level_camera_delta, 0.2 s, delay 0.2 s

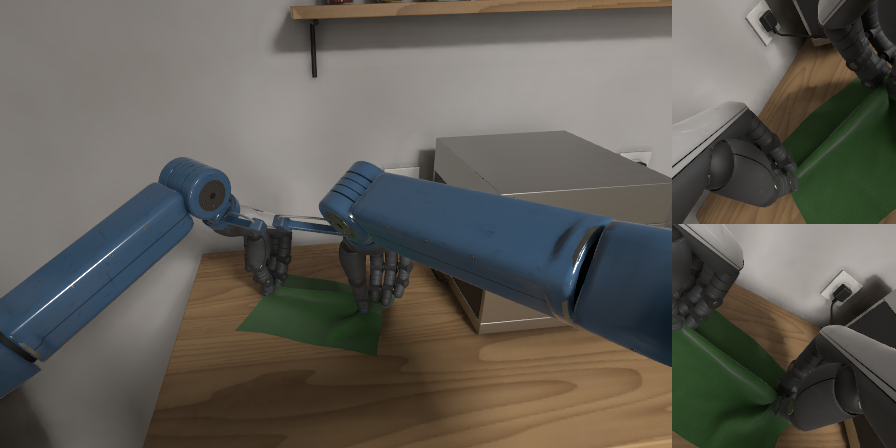R 37 472 623, 1 100 -1, 24 0 97, 0, tips 20 57 177, 30 73 179, 6 72 177, -18 70 172, -39 73 155. L -141 486 697, -1 100 0, -50 0 -87, 0, tips 22 -56 177, 31 -74 179, 5 -69 178, -18 -70 173, -39 -73 155. Camera 521, -1 46 89, 100 3 0

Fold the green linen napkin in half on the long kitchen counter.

R500500500t504522492i499486495m501496498r500500500l500500500 L500509500500500500500t501494496i499500499m501493499r499493500l500493500
